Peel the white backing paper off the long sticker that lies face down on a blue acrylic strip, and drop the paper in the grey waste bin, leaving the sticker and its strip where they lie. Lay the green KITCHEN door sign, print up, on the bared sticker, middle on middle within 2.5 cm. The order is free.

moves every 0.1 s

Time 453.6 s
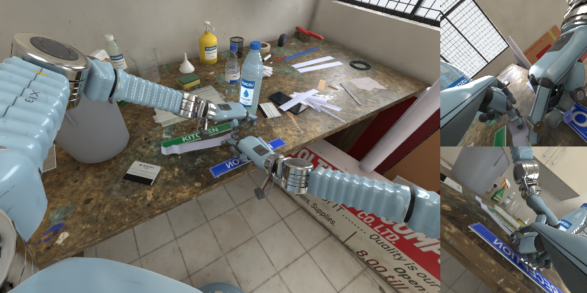C549 R517632352487597522448474581000t535619586i532667627m506562569r491558563l479558557e599571268 L521621374513599506409514460022t517443628i516380628m506430582r491437572l480440563e432539322 E517549

hold
Ri500498500 L501497501
L502495502
L502494502
L501493502
L501493502
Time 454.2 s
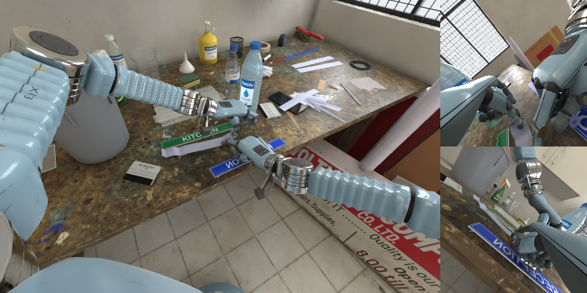C549 R517632352487597522448474581000t535619586i532666627m506562569r491558563l479558557e599571268 L521619375513599506409514460022t517443628i516380628m506430582r491437572l480440563e433536323 E517549

L501494502
L502494502
Ri499500501 L502494502
L501496501
hold
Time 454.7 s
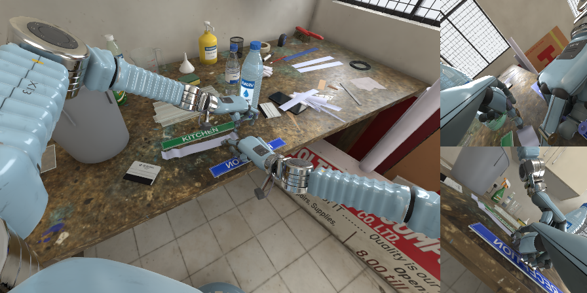C549 R517632352487597522448474581000t535619586i531667627m506562569r491558563l479558557e599571268 L522616376513599505409514460022t517443628i516380628m506430582r491437572l480440563e434534323 E517549

Ri500499501
hold
hold
L501504500
Ri500498501 L501508500
L502510501
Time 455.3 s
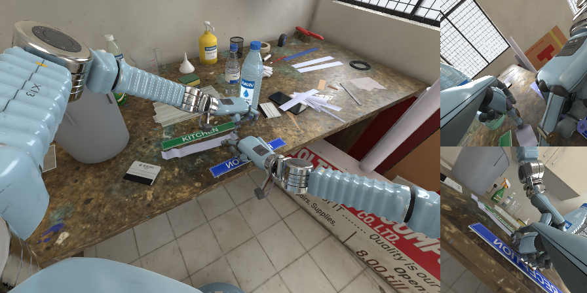C549 R517632352487597522448474581000t535619586i531667627m506562569r491558563l479558557e599571268 L522618377513599505409514460022t517443628i516380628m506430582r491437572l480440563e435535323 E517549

L502510501
Ri501499500 L502509501
L502508501
L502507500
L501505500
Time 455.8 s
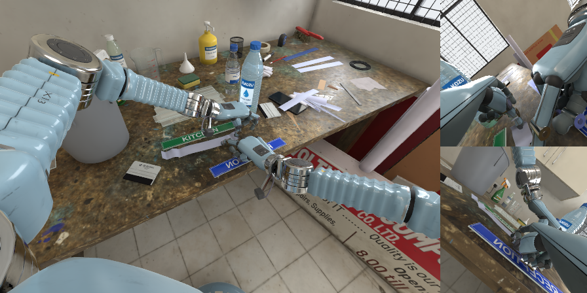C549 R517632352487597522448474581000t535619586i532667627m506562569r491558563l479558557e599571268 L523623377513599505409514460022t517443628i516380628m506430582r491437572l480440563e436540324 E517549

L500503500
L500503500
L500503500
Ri499499501 L500504500
L501503500
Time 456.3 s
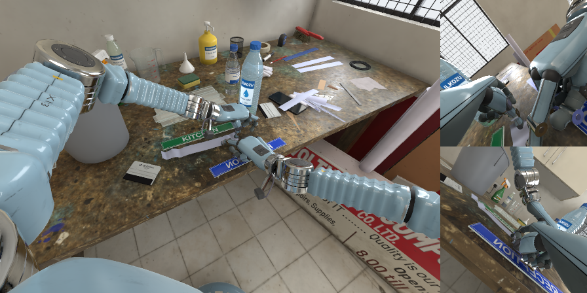C549 R517632352487597522448474581000t535619586i532667627m506562569r491558563l479558557e599571268 L523625377513599505409514460022t517443628i516380628m506430582r491437572l480440563e437541324 E517549

hold
L500501500
hold
L500501500
L501502500
